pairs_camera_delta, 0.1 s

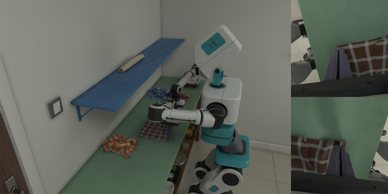R 234 170 1839, 4 90 44, 93 13 -34, 3. L 167 281 1618, 4 90 44, -93 -13 34, 2. Base. Camera 999, -4 -90 -44

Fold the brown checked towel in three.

R: position x=-8 y=-19 z=-7 rotation rx=+0.1 ry=+0.0 rz=+0.0 grip=+3 | L: position x=-10 y=-21 z=-7 rotation rx=+0.3 ry=-0.5 rz=-0.1 grip=+2 | base forward=+0 left=+0 turn_left=+0.0
